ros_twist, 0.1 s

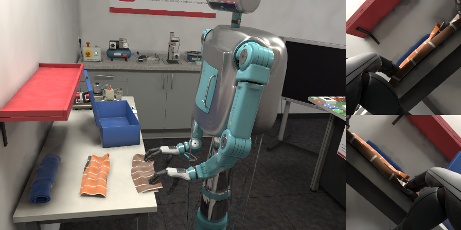R 306 -84 -20, 62 2 -78, 78 2 62, 94, tips 15 -6 125, 21 102 125, 4 103 125. L 306 103 -20, 62 -3 -78, -78 4 -62, 93, tips 15 6 124, 21 -102 125, 4 -102 125. Base. Camera 512 1192 768, -20 -91 -37, -98 19 6

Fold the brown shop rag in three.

right_twist: {linear: {x: 0.000, y: 0.000, z: 0.000}, angular: {x: 0.00, y: 0.00, z: 0.00}}
right_gripper: {position: 0.079}
right_thumb: {thumb_x: 0.000, thumb_y: 0.000, thumb_z: 0.000}
right_index: {index_x: 0.000, index_y: 0.000, index_z: 0.000}
right_middle: {middle_x: 0.000, middle_y: 0.000, middle_z: 0.000}
left_twist: {linear: {x: 0.000, y: 0.000, z: 0.000}, angular: {x: 0.00, y: 0.00, z: 0.00}}
left_gripper: {position: 0.091}
left_thumb: {thumb_x: 0.000, thumb_y: 0.000, thumb_z: 0.000}
left_index: {index_x: 0.000, index_y: 0.014, index_z: 0.010}
left_middle: {middle_x: 0.000, middle_y: 0.000, middle_z: 0.000}
cmd_vel: {linear: {x: 0.000, y: 0.000}, angular: {z: 0.00}}
